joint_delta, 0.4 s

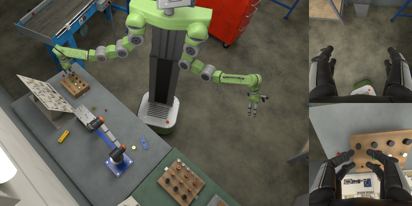R joints 76 39 17 47 136 127 3, 221 -755 113, 2 -1 -100, 56 83 1, 28, tips 19 -22 146, 18 22 147, -18 22 146, -18 -22 146. L joints 70 -8 82 47 36 -111 121, 269 717 262, 17 47 -87, 91 -42 -5, 126, tips 18 74 147, 18 -74 147, -18 -74 147, -18 74 147. Torso joints 744. Base. Camera 1137 137 1505, -50 -9 -86, -23 97 4

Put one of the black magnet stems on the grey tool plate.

R502548422459549399615501t500500500i500500500m500500500r500500500 L500499500501499501500500i500500500m500500500 B500500500
